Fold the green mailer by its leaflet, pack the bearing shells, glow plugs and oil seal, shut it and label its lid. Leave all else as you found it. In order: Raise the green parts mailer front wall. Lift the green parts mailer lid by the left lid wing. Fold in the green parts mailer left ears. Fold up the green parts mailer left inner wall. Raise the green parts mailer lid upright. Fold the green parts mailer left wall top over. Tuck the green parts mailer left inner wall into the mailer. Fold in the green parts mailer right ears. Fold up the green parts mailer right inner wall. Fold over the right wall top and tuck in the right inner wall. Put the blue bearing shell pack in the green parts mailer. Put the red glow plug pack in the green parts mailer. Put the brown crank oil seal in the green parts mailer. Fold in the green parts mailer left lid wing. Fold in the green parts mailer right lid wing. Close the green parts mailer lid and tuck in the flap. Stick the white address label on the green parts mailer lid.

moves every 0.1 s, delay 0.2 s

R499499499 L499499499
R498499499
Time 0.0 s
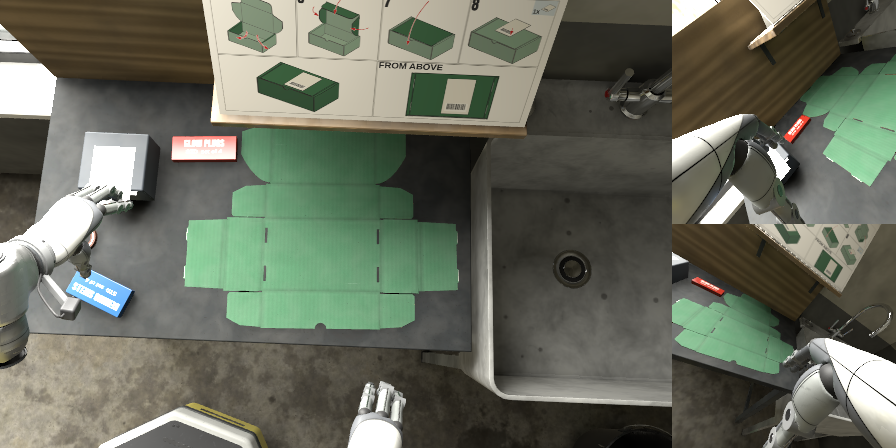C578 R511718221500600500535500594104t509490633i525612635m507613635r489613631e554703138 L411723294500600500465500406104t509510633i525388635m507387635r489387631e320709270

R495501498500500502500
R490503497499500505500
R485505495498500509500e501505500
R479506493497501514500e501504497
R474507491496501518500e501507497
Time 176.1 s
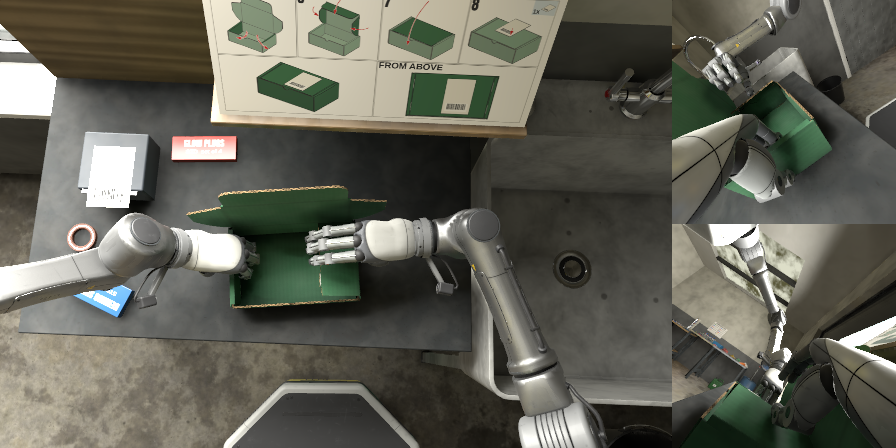C578 R499741288418557494443418496040t515529632i524583635m506588634r489593631e582715216 L456765287507600501400507497003t517458632i529439635m506439634r489439631e376658253

R502503501t499496500i500498500m500499500r500499500 Lt504466482
R502503501t500502500i500498500m500498500r500498500 Lt504466483
R502503500t501508500i500496500r500495500 Lt504466483
R502503500t501519498i499490499m500494499 Lt504466483
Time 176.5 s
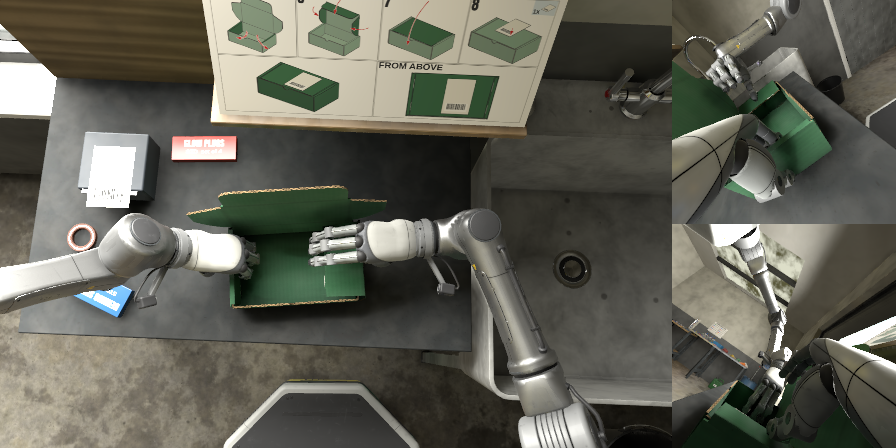C578 R499742288418557494443418496060t512511634i525587636m506587635r489588631e582715216 L456765287507600501400507497003t517458632i529439635m506439634r489439631e376658253

R501502499t503533492i499481496m500489498 Lt504466482
R501501499t503533490i499479495m500487497 Lt504466482
Rt497486502i501506501m500501501 Lt504466483
Rt494469506 Lt504466483
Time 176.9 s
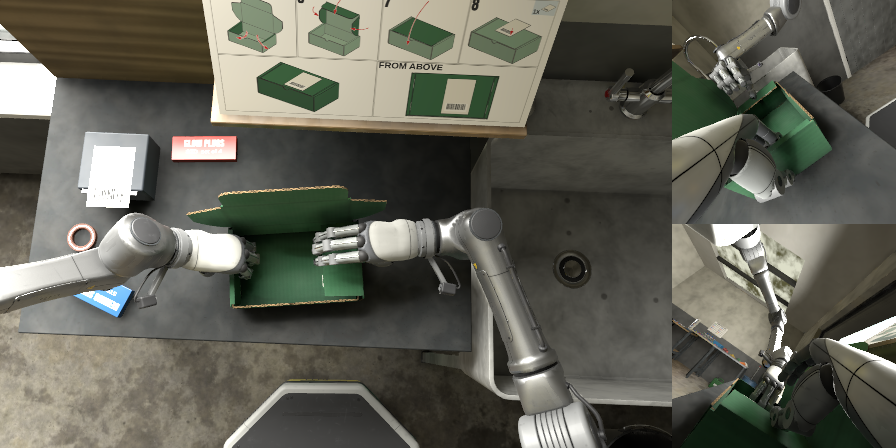C578 R500743288418557494443418496030t516532632i524576634m506581634r489583631e582715216 L456765287507600501400507497003t517458632i529439635m506439634r489439631e376658253

Rt493462506i501515503 Lt504466483
Rt496474502 Lt504466482
R500500500t497483500 Lt504466482
Rt499491500 Lt504466483
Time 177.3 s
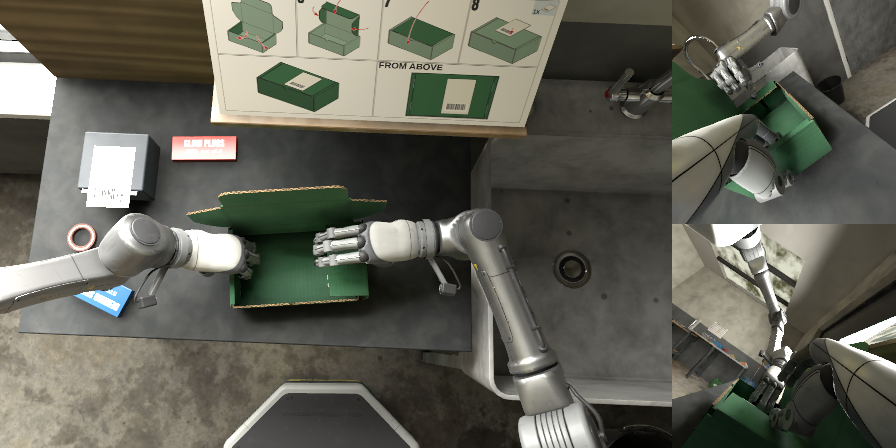C578 R500743288418557494443418496045t514520634i525581635m506581635r489583631e582715216 L456765287507600501400507497003t517458632i529439635m506439634r489439631e376658253

Rt499491499i500503500m500503500r500502500 Lt504466483
R502499501500500499500i500504500m500504500r500503500 Lt504466483
R505495501500500498500t499491499i500505500m500505500r500504500 Lt504466482
R508490501500500497500t499490499i500505500m500505500r500505500 Lt504466482
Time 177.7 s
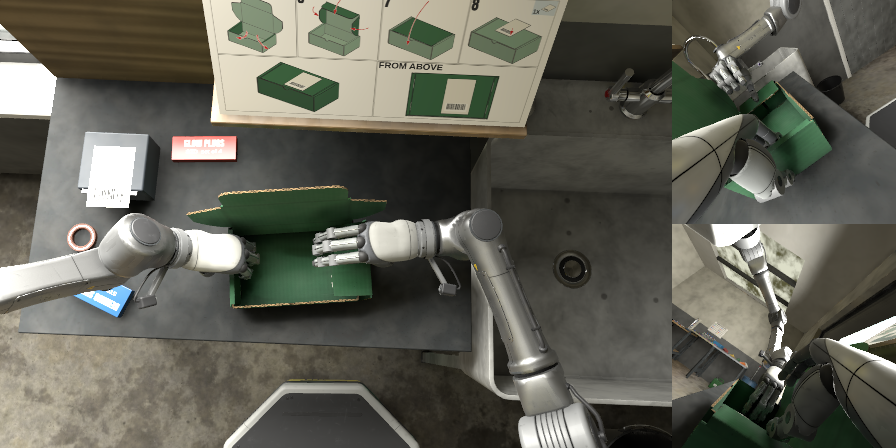C578 R500743288418557494443418496055t512511635i525583635m506582635r489584631e582715216 L456765287507600501400507497003t517458632i529439635m506439634r489439631e376658253

R509487501501500496500t499492499i500504500m500505500r500505500 Lt504466483
R513487501501500495500t499493499i500505500m500505500r500505500 Lt504466483
R517489501501500494500t499494499i500505500m500505500r500505500 Lt504466483
R521494501500500493500t499495499i500505500m500505500r500505500 Lt504466482
